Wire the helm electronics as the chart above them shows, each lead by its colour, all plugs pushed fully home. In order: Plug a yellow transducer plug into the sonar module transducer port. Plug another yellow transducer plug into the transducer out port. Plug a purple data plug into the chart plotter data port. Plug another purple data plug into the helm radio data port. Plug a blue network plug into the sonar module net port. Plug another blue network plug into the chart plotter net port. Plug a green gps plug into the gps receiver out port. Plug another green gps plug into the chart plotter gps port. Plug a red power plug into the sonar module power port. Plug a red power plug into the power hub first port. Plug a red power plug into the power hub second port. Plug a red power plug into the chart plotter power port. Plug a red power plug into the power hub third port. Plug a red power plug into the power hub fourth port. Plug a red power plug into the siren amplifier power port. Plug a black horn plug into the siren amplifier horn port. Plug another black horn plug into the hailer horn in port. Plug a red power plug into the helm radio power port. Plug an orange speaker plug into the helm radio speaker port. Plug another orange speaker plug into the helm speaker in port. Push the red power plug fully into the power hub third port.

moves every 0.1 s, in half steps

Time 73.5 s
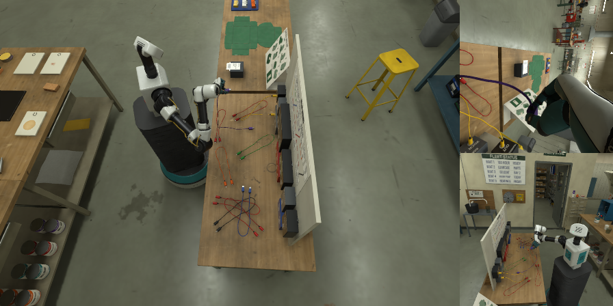C562 R482785511567568531452507588004t518532624i516557625m507545563r490543556l478542551e446812431

R485370507518498468500t502534484i507467482
R485374507518500465500
R488382504518500465500
R491390508519500467500
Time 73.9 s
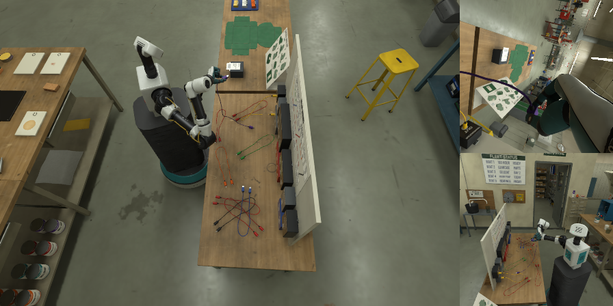C562 R480763511579549537454507588004t518532624i516557625m507545563r490543556l478542551e452802434

R492398506519500469500
R491404508517500471500t501531486i506470484r500501500
R492406506517500471500t501530487i506471485
R492408506520500471500t499522492i504478491m500501499r500501499
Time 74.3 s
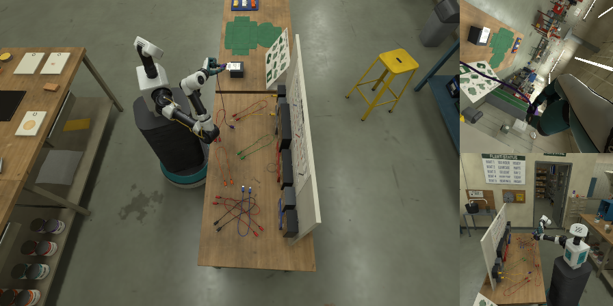C562 R479740512587524543455505589004t517532624i516557625m507545563r490543556l478542551e457797440

R491406505520500471500t499516495i503484494
R491408505520500471500t499518494i503482493
R491408508520498471500t500516495i502483493
R492422506518498475500t501518494i503481492
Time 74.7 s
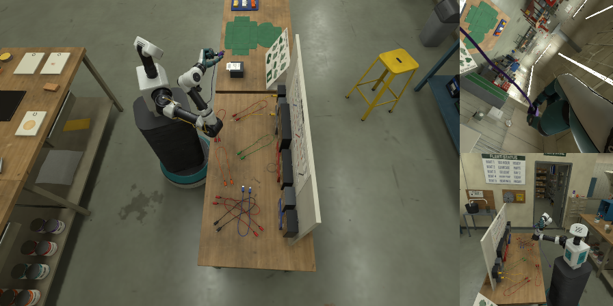C562 R478722513589501545455501589005t515531624i516558626m507546562r490543555l478542550e463792448

R494440505513500482500t502516495i503483494
R495462504508500488500i503484494m500499501
R495480504505500493500
R497492503
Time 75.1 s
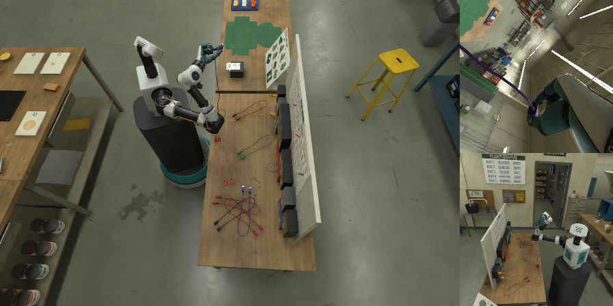C562 R477715513589492545455500589005t515532624i516558626m507545563r490543555l478542550e465790453

hold
hold
hold
hold
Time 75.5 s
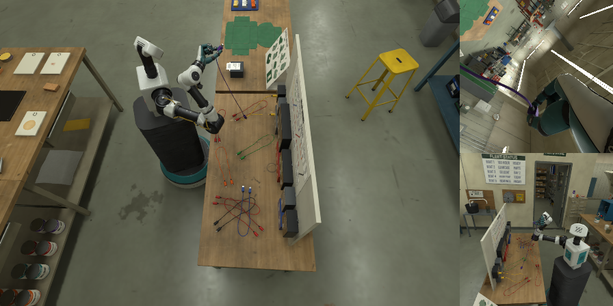C562 R477715513589492545455500589005t515532624i516558626m507545563r490543555l478542550e465790452

R497496505
R495496507
hold
hold
